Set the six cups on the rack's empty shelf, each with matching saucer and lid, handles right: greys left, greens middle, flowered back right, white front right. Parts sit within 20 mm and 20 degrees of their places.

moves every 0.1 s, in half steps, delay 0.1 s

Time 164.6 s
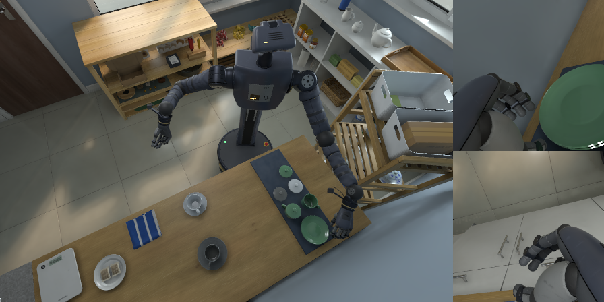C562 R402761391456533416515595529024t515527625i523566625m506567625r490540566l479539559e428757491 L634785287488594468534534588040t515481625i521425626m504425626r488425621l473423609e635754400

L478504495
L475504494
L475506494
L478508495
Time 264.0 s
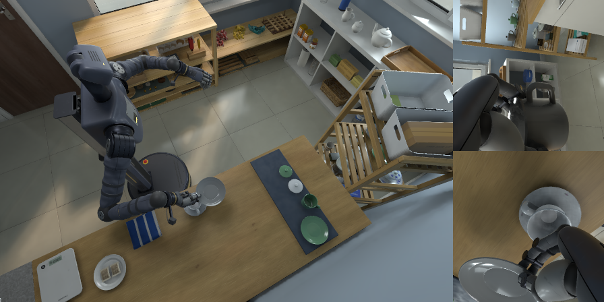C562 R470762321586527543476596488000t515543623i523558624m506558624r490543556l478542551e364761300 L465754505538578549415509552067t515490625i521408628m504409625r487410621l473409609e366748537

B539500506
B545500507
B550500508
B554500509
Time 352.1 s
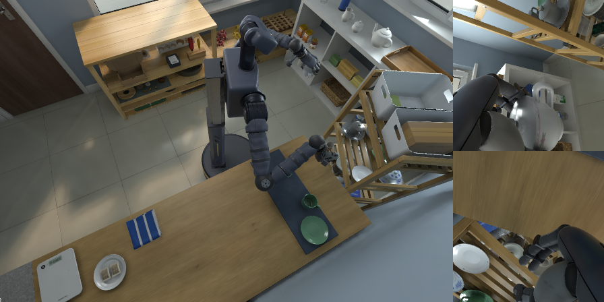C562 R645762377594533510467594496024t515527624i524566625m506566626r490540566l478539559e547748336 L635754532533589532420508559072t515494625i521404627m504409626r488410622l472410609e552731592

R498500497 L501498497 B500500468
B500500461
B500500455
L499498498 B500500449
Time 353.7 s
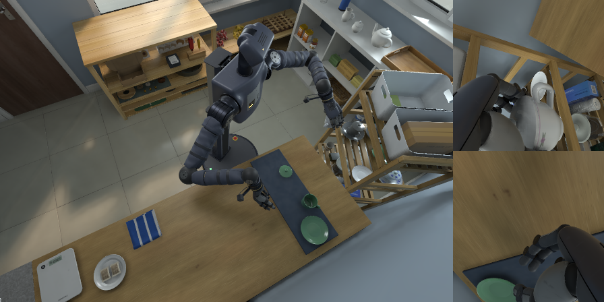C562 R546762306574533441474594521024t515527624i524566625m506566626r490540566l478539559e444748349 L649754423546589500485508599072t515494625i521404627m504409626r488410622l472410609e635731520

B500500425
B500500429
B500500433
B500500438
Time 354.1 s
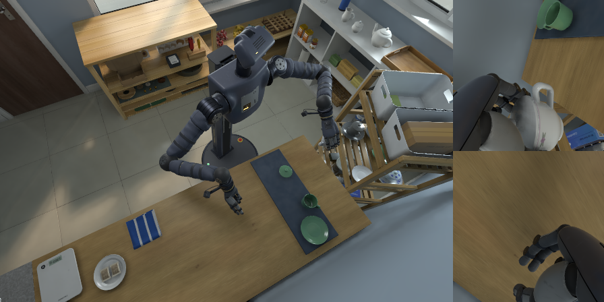C562 R514762302560533428479594525024t515527624i524566625m506566626r490540566l478539559e426748362 L638754395545589490506508600072t515494625i521404627m504409626r488410622l472410609e643731498

R501500502 B500500443
B500500450
B500500456
R502498499 L501500502 B500500463
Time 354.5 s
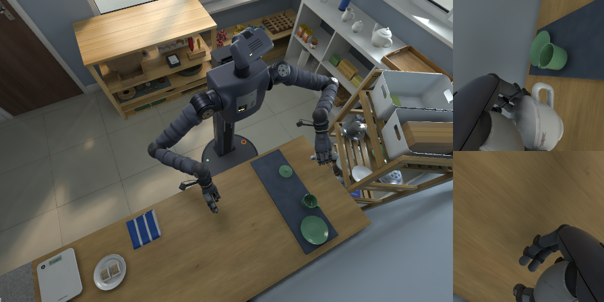C562 R485762305547533418484594529024t515527624i524566625m506566626r490540566l478539559e409748379 L624754374543589483523508597072t515494625i521404627m504409626r488410622l472410609e647731474

B500500470
L501498502 B500500478
R501500502 L501498502 B500500486
R503500501 L502498503
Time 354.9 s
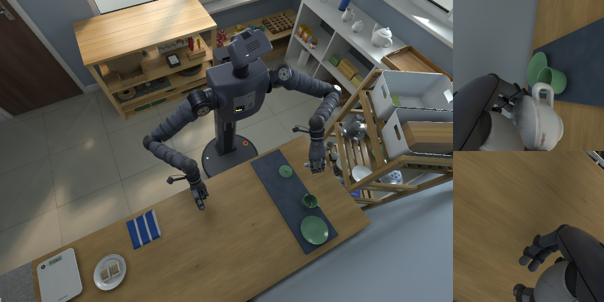C562 R471762307538533414487594530024t515527624i524566625m506566626r490540566l478539559e402748389 L615754363541589479532508594072t515494625i521404627m504409626r488410622l472410609e648731461

hold
hold
hold
hold
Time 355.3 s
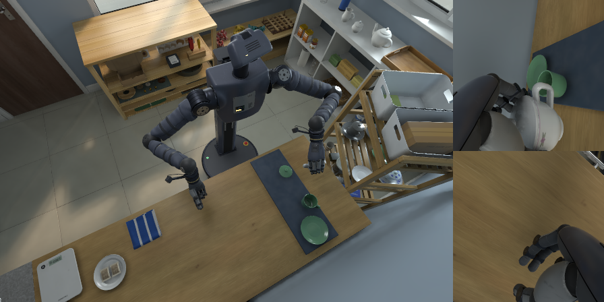C562 R470762308537533413487594530024t515527624i524566625m506566626r490540566l478539559e402748389 L615754363540589478533508594072t515494625i521404627m504409626r488410622l472410609e648731460

L510502501500492500500
L525508503497484499500
L539514506497476499500
L549518507497468499500
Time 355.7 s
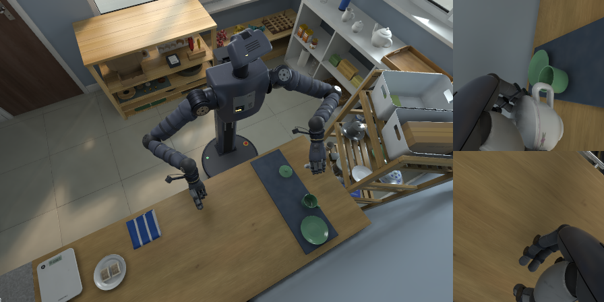C562 R470762308538533413487594530024t515527624i524566625m506566626r490540566l478539559e402748389 L619756363542589481525509596072t515494625i521404627m504409626r488410622l472410609e648732462

L554522507497462499500
L554522507497462499500
L553522505497464499500
L554520504499462498500
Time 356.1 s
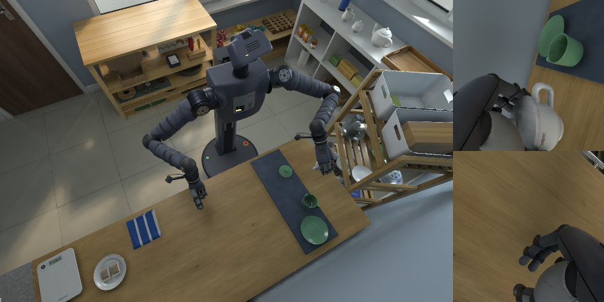C562 R470762308538533413487594530024t515527624i524566625m506566626r490540566l478539559e402748389 L629760365546588490501511599072t515494625i521404627m504409626r488410622l472410609e648733463

L555522506499462498500
L554522507496464498500
L554522507496464498500
L555522506499462498500
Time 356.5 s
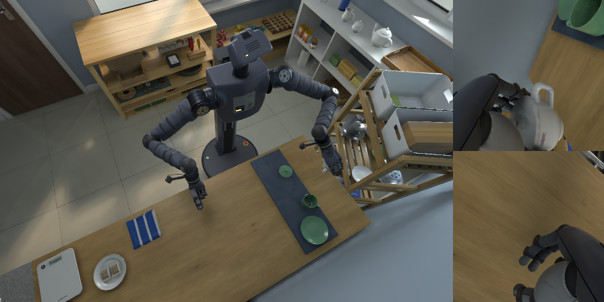C562 R470762308538533413487594530024t515527624i524566625m506566626r490540566l478539559e402748389 L643766367548588503470513594072t515494625i521404627m504409626r488410622l472410609e646737461

L555520506499462498500
L554520504499464498500
L555522506497464499500e496506482
L554522507497464499500
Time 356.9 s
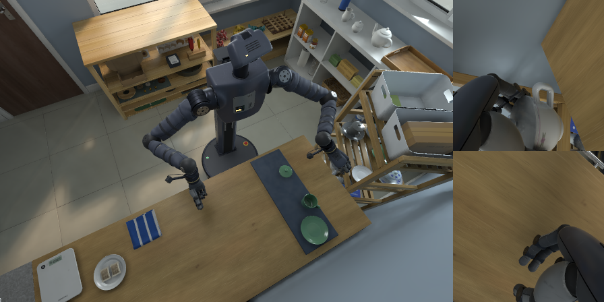C562 R470762308538533413487594530024t515527624i524566625m506566626r490540566l478539559e402748389 L654770368546588515447514584072t515494625i521404627m504409626r488410622l472410609e645739458

L556520507498462497500
L555520506498462497500
L555520506497464499500
L554520507497466499500
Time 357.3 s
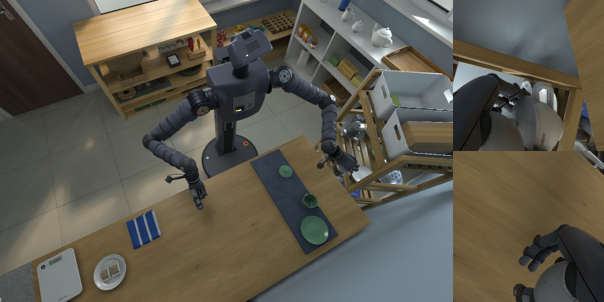C562 R470762308538533413487594530024t515527624i524566625m506566626r490540566l478539559e402749389 L667775370541588526425516564072t515494625i521404627m504409626r488410622l472410609e643742453

L544516506499472498500
L530510503499480498500
L515504502499488498500
hold
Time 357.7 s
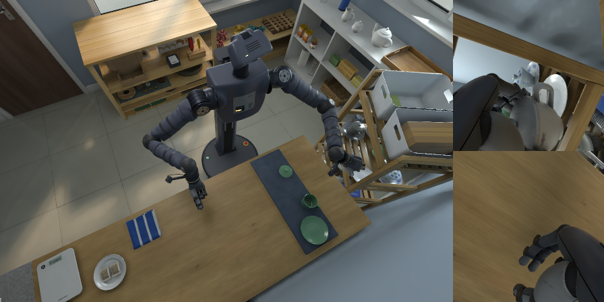C562 R470762308538533413487594530024t515527624i524566625m506566626r490540566l478539559e402749389 L677780372534588533413517545072t515494625i521404627m504409626r488410622l472410609e641744448

L500498500
hold
L502500499
L517504497
L535512495
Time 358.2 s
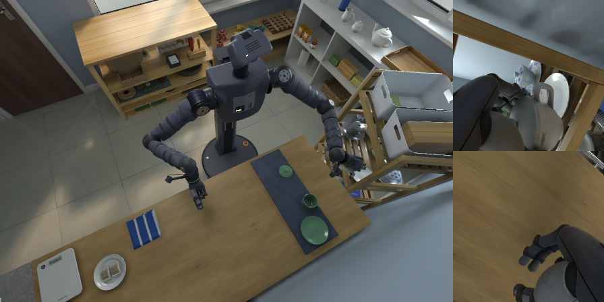C562 R470762308538533413487594530024t515527624i524566625m506566626r490540566l478539559e402749389 L677780372534588533412517545072t515494625i521404627m504409626r488410622l472410609e641744448

L548530494500502500500
L555548494
L559550496
L562538497
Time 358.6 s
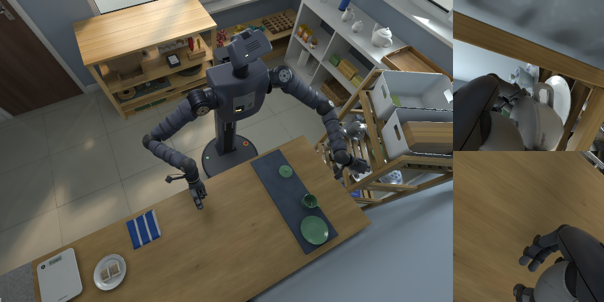C562 R470762308538533413487594530024t515527624i524566625m506566626r490540566l478539559e402749389 L687786370534588534413517545072t515494625i521404627m504409626r488410622l472410609e640744446

L568518496e497488480
L571504496
L560498498
L543498497
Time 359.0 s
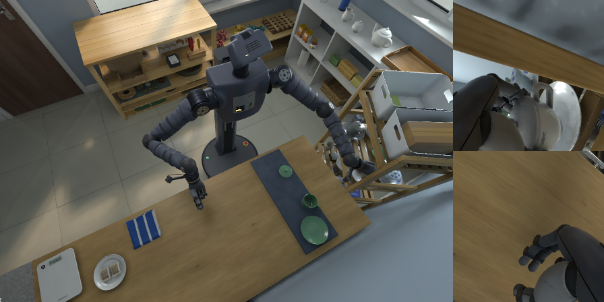C562 R470762308538533413487594530024t515527624i524566625m506566626r490540566l478539559e402748389 L702792370534588534412517545072t515494625i521404627m504410626r488410622l472410609e639743441

L522496498
hold
hold
hold
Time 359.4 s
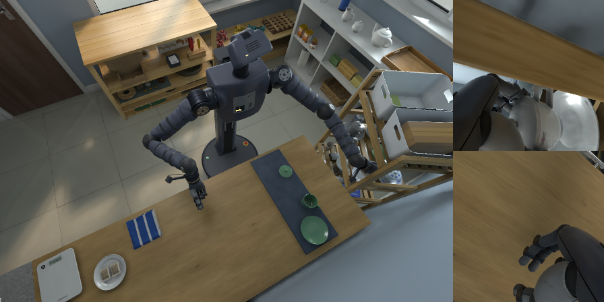C562 R470762308538533413487594530024t515527624i524566625m506566626r490540566l478539559e402748389 L708792369534588533413517545072t515494625i521404627m504410626r488410622l472410609e639742439

L502508499502500503500
L505518497503500508500
L504524495504498510500
L504526495505498508500
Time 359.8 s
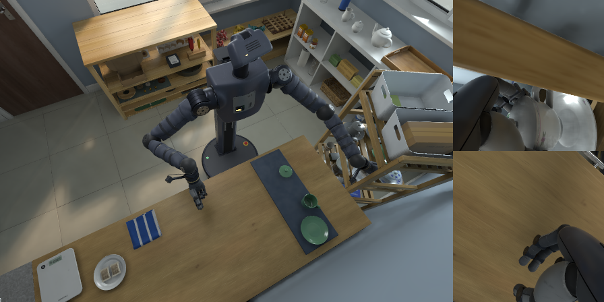C562 R470762308538533413487594530024t515527624i524566625m506566626r490540566l478539559e402748389 L709795369531589535412513545072t515494625i521404627m504410626r488410622l472410609e637742435

L501520497503500505500
L500510500
hold
hold
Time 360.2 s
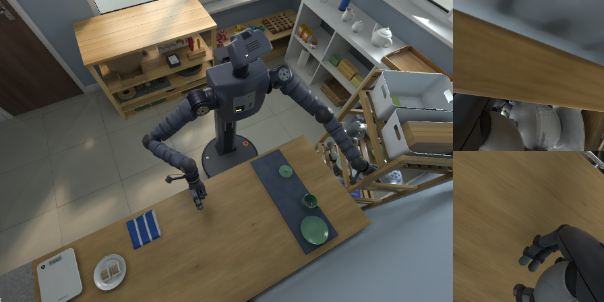C562 R470762308538533413487594530024t515527624i524566625m506566626r490540566l478539559e402748389 L709798368528589536411509545072t515494625i520404627m504410626r488410622l472410609e636742432

hold
L500502500501500502500t499486500i500502501m500509499r500501501
Lt500495500i500501500m500503500r500501500l500499500
L500500500t500501500i500499500m500499500r500499500
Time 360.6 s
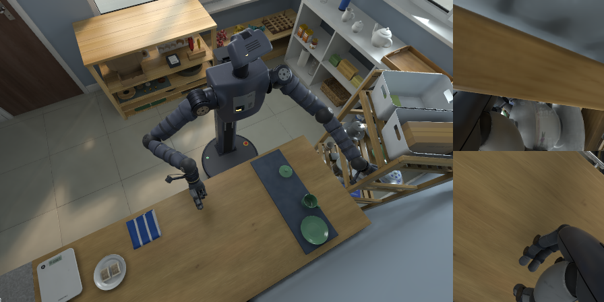C562 R470762308538533413487594530024t515527624i524566625m506566626r490540566l478539559e402748389 L709799369528589537411509545072t515494625i520404627m504409626r488410622l472410609e636742432

Lt500502500i500498499m500498500r500498500l500498499
Lt500503500i500498500m500497500r500497500l500497499
Lt500504500m500496500r500496500l500496498
Lt500513499i500496499m500490499r500490500l500490495
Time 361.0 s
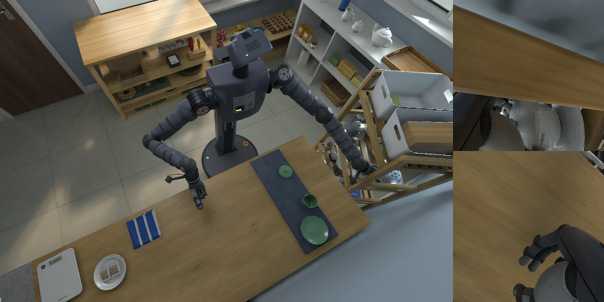C562 R470762308538533413487594530024t515527624i524566625m506566626r490540566l478539559e402748389 L709799369527589537411509545076t515496625i520402626m504407626r488408622l472408608e636742432

Li500495498r500490500l500492496
Li501494498l499493497
Ll499495498
Lt500501500
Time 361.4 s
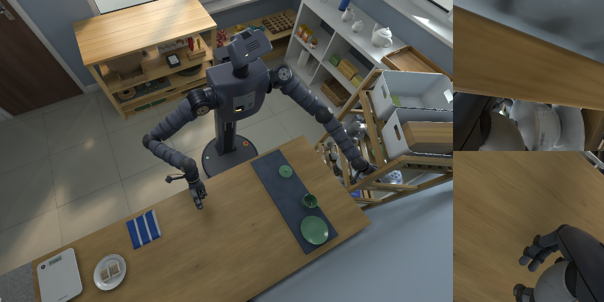C562 R470762308538533413487594530024t515527624i524566625m506566626r490540566l478539559e402748389 L709799369527589537411509545096t515509624i521396625m504397625r488397622l472400605e636742432

Li500502501
Li500502501
hold
hold
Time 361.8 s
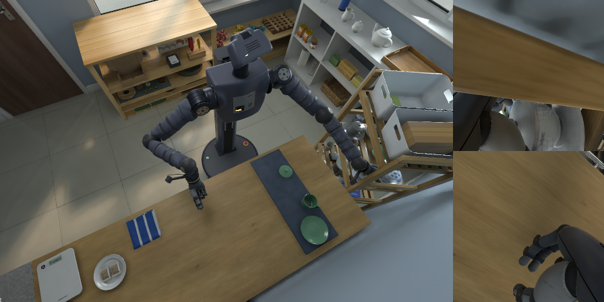C562 R470762308538533413487594530024t515527624i524566625m506566626r490540566l478539559e402748389 L709799368527589537411509545096t515509624i521397625m504397625r488397622l472399604e636742432

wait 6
L502492503
L503482508499500498500
L504466514495500492500
L503452517492500484500
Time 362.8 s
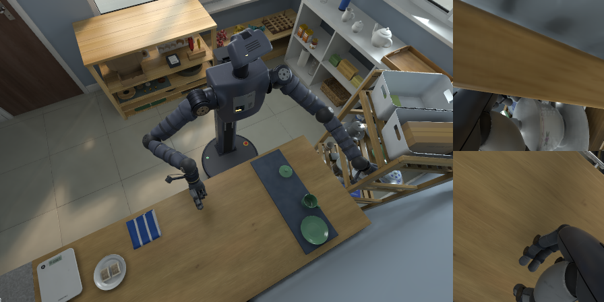C562 R470762308538533413487594530024t515527624i524566625m506566626r490540566l478539559e402748389 L709797369528589537411509545096t515509624i521397625m504397625r488397622l472399604e637741433

L491450520491500482500
L468458517491500482500
L437476513493500488500e515502552
L413492507
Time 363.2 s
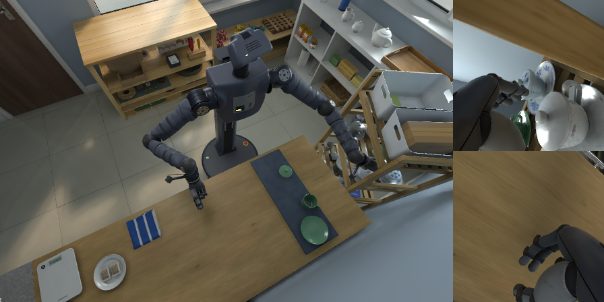C562 R470762308538533413487594530024t515527624i524566625m506566626r490540566l478539559e402748389 L707786373540587530414524544096t515509624i521397625m504397625r488397622l472399604e641742446

L400500506
L398500507
L405490507503502501500
L418472504503508501500
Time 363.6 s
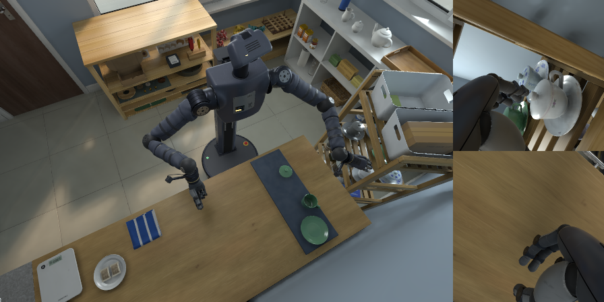C562 R470762308538533413487594530024t515527624i524566625m506566626r490540566l478539559e402748389 L684785375542586529415527545096t515509624i521397625m504397625r488397622l472399604e642745453

L437444504501518502500
L453420503501524502500e520466528
L454414505501528502500e521460527
L444418504501530502500
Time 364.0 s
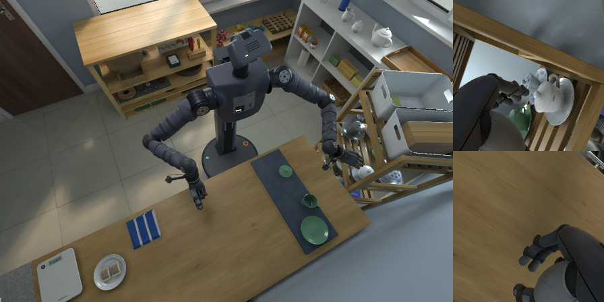C562 R470762308538533413487594530024t515527624i524566625m506566626r490540566l478539559e402748389 L671771375546586522422527557096t515509624i521397625m504397625r488397622l472399604e645739459

L438424506501530502500
L437426504501528502500
L451438504500522500500
L469454503500516500500
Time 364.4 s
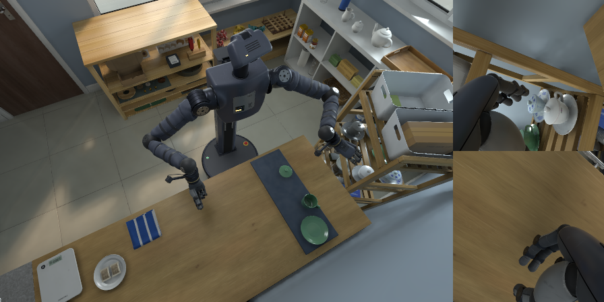C562 R470762308538533413487594530024t515527624i524566625m506566626r490540566l478539559e402748389 L659756376549586513435526571096t515509624i521397625m504397625r488397622l472399604e647735462

L487476501501510502500
L497492499
L500498500500500500500
hold
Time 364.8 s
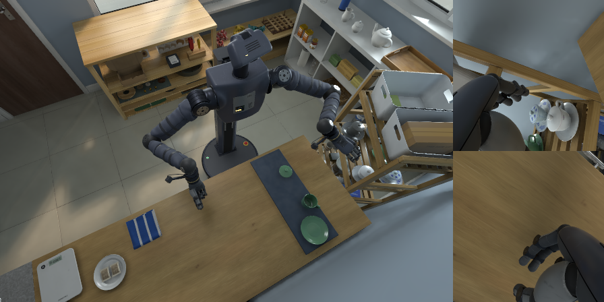C562 R470762308538533413487594530024t515527624i524566625m506566626r490540566l478539559e402748389 L654750376550586509441526576096t515509624i521397625m504397625r488397622l472399604e648733463

B500500499
B496500490
B491500473
R495498503 L497498499 B485501455
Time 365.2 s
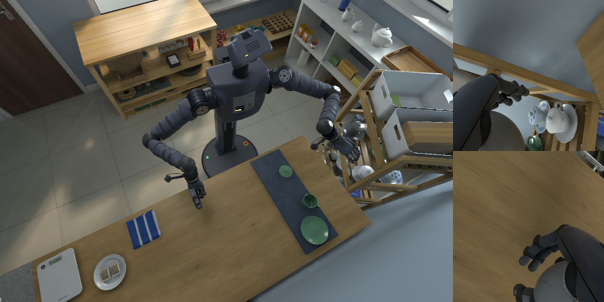C562 R467762309536533413487594531024t515527624i524566625m506566626r490540566l478539559e401748391 L653750374550586508442526577096t515509624i521397625m504397625r488397622l472399604e648733462

L493496500 B481501444
B479501440
R499500503 B479501443
B482501450
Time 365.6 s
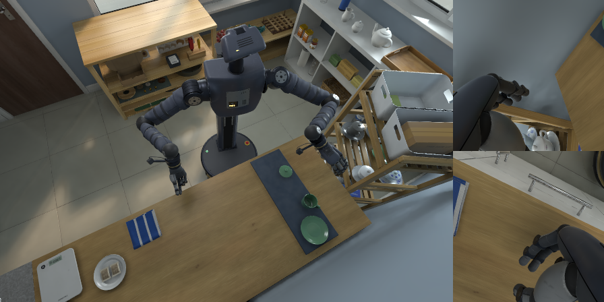C562 R437762328520533408493594532024t515527624i524566625m506566626r490540566l478539559e388748417 L632750359551586500456526586096t515509624i521397625m504397625r488397622l472399604e643733447

L504502500 B488500465
R502500496 B494500483
R505502492 L505504497
hold
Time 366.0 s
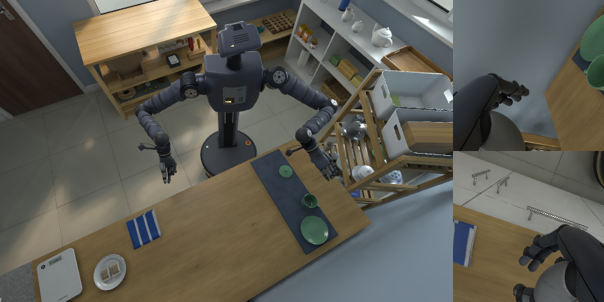C562 R424762339512533406496594533024t515527624i524566625m506566626r490540566l478539559e382748437 L621750353551586495464526590096t515509624i521397625m504397625r488397622l472399604e639733437

L503500501
hold
hold
hold
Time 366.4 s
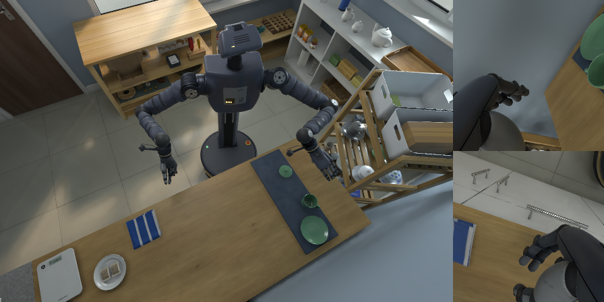C562 R425762339512533406496594533024t515527624i524566625m506566626r490540566l478539559e382748436 L622750353550586495464526590096t515509624i521397625m504397625r488397622l472399604e639733438

hold
L487518506500500507500t500498501m500502500r500501500l500502501
L470536516502500515500t500487501i500509500m500511500r500509500l500509504
L452554525503502524500t500486500i500511500m500512500r500511500l500510505
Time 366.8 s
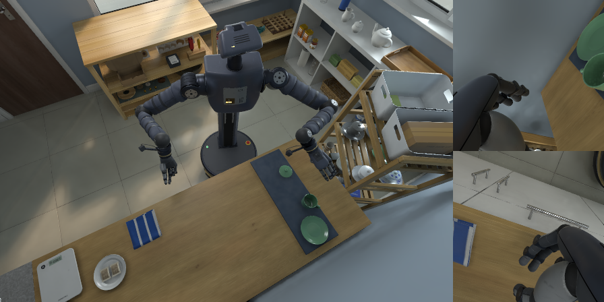C562 R425762339512533406496594533024t515527624i524566625m506566626r490540566l478539559e382748436 L618754355545589496463523590090t515506625i521400626m504401625r488399622l473403606e639734439

L438568529504502533500i500510499m500512500r500511500l500512503
L431574533505502535500t500491499i500510499m500512500r500511500l500512501
L429572534505502535500t500486500i500512500m500512500r500511500l500512500
L429566534503502536500t500487500i500513500m500512500r500511500l500504500
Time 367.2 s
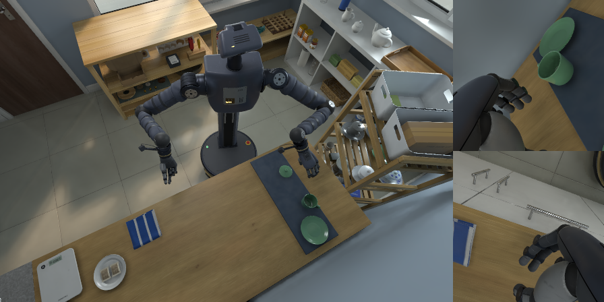C562 R425762339512533406496594533024t515527624i524566625m506566626r490540566l478539559e382748436 L603770362522598498460511591058t515490624i521415625m504417625r488415622l473420609e638740443

L430558532502502534500t500497500i500502500m499500500
L443544526504502526500t500492499i500504500m500501500r500507500l500501500e496516512
L461530517504500518500t500498500i500504500m500504500l500503500
L482516509502500511500t500497500m500505500
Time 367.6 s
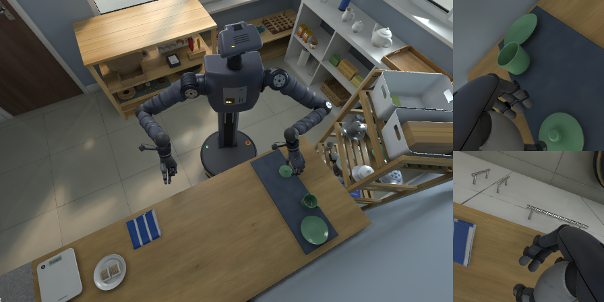C562 R425762339512533406496594533024t515527624i524566625m506566626r490540566l478539559e382748436 L589780368502600500459500591043t515480624i521423625m504422625r488424622l473422609e637744446

Li500501500m500501500
Lt500490499i500504500m500501500
Lt500501500i500499500m501500500
L500500500t500495500i500504500m500503500
